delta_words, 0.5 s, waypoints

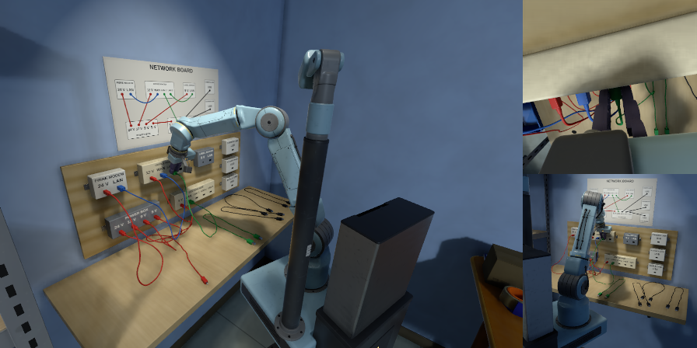R -339 350 905, -37 90 24, 56 1 83, 15. Base. Camera 1496, 2 36 93, 100 -6 0

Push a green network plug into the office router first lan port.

R right 0 cw 1 open 15
